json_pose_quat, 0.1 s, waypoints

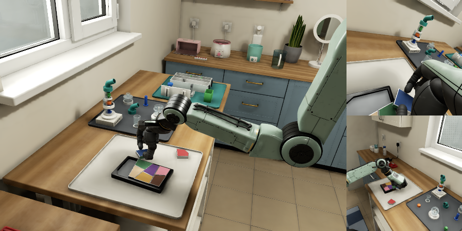R 586 148 860, 8 16 -98, 88 -47 0, 18, tips 22 30 129, 23 80 131, 8 54 76, -13 52 68. Camera 12 751 1450, 53 -71 -46, -78 -63 6
{"arm": {"position": [0.586, 0.148, 0.860], "rotation": [0.049, -0.854, -0.512, -0.078], "gripper": 0.018, "thumb": [0.022, 0.030, 0.129], "index": [0.023, 0.080, 0.131], "middle": [0.008, 0.054, 0.076], "ring": [-0.013, 0.052, 0.068]}}

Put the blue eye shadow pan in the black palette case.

{"arm": {"position": [0.594, 0.181, 0.860], "rotation": [0.067, -0.695, -0.712, -0.067], "gripper": 0.002, "thumb": [0.023, 0.038, 0.126], "index": [0.024, 0.071, 0.128], "middle": [0.008, 0.055, 0.076]}}
